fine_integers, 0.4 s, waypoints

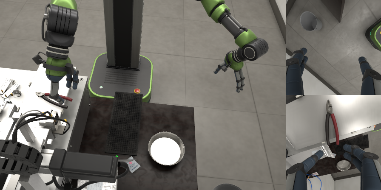R 834 -66 1077, 4 4 -100, -97 23 -3, 51, tips 0 -34 145, 12 33 147, -12 33 146. L 487 577 840, 8 7 -99, -75 -65 -11, 126, tips 0 75 145, 12 -74 147, -12 -74 147. Camera 1324 181 1740, -61 0 -79, -8 99 6
83428,-6626,107721,-19151,24242,78,5055,0,-3439,14546,1151,3336,14656,-1152,3317,14621,48676,57653,84019,-27731,12587,-698,12610,0,7519,14543,1151,-7410,14652,-1152,-7410,14652

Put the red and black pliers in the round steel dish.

82167,-13680,105124,-19603,24721,299,5073,0,-3447,14541,1151,3331,14646,-1152,3330,14614,48673,57661,84020,-27732,12586,-702,12610,0,7520,14542,1151,-7410,14652,-1152,-7410,14652
